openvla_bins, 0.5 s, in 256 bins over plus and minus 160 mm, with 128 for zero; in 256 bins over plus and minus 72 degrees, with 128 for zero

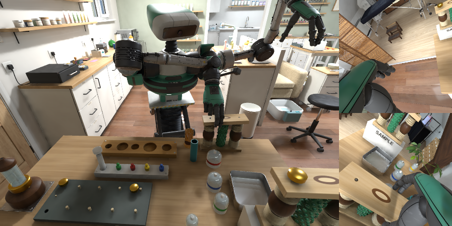R 192 22 681, 7 87 49, -7 49 -87, 69, tips 14 5 124, 24 89 126, 7 89 125, -10 42 59, -22 40 54. L 498 -282 645, 2 86 51, -45 -45 77, 96, tips 15 12 123, 21 -106 124, 4 -106 125, -13 -107 122, -28 -104 102. Base. Camera 530, -2 -86 -51

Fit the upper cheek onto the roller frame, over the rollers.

156 127 126 130 128 127 173 128 129 128 128 126 128 128 126 128 128 128 131 128 128 130 128 128 128 128 128 128 255 128 128 128 128 128 128 128 128 128 128 128 128 128 128 128 128 128 128
